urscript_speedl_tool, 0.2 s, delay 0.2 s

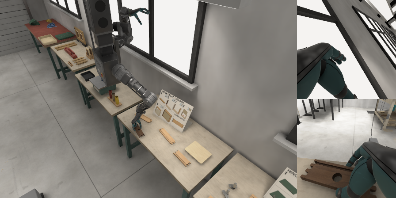R -145 1485 1299, 24 86 -46, -88 -1 -48, 35, tips 15 13 124, 15 80 125, 6 44 65, -10 42 58. L -49 510 1732, 72 58 -39, -53 82 22, 96, tips 15 12 123, 21 -106 124, 4 -106 125, -13 -107 122. Base. Camera 2326, -1 64 77, 100 2 0

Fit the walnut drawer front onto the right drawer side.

speedl(in_tool([-0.052, -0.050, -0.178, -0.29, -0.65, -0.18]), a=5) # right
rq_move(202) # right
set_thumb([0.000, 0.000, 0.000]) # right
set_index([0.000, 0.000, 0.000]) # right
set_middle([0.000, 0.005, -0.003]) # right
set_ring([0.000, 0.008, -0.007]) # right
speedl(in_tool([0.000, 0.000, 0.000, 0.00, 0.00, 0.00]), a=5) # left
rq_move(0) # left
set_thumb([0.000, 0.000, 0.000]) # left
set_index([0.000, 0.000, 0.000]) # left
set_middle([0.000, 0.000, 0.000]) # left
set_ring([0.000, 0.000, 0.000]) # left
set_base([0.000, 0.000, 0.00])
